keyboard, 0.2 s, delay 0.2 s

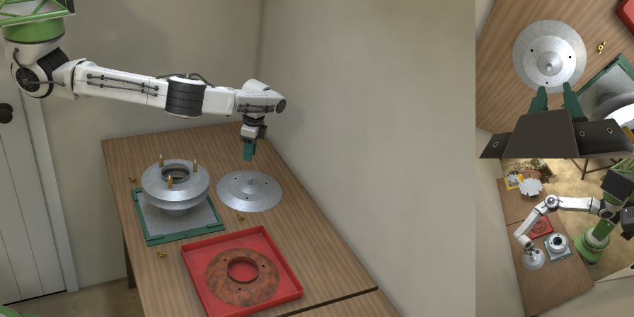R 94 888 1272, -1 100 0, -32 0 -95, 30. Base. Camera 1044, 4 58 81, 100 -6 0

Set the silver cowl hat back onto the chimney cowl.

> d2 f22 w1
